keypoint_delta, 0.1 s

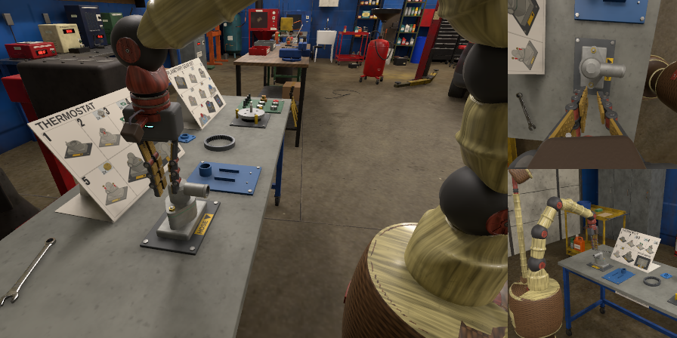R -185 320 485, -3 100 9, 100 4 -7, 19. Camera 1325, 0 50 86, 100 0 0

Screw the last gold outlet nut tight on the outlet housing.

R544470493428487488506509513
